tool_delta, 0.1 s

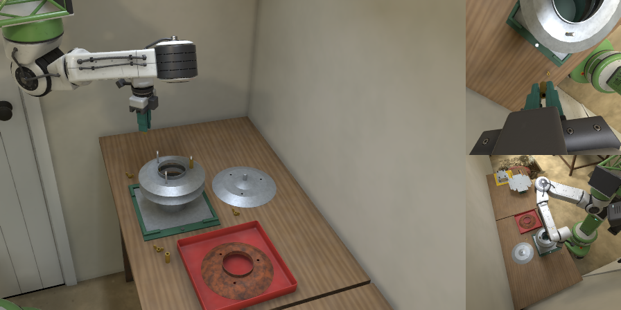R -240 820 1287, 0 100 0, -32 0 -95, 13. Base. Camera 1044, 4 58 81, 100 -6 0

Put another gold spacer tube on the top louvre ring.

R540532485500500500496 B500500500
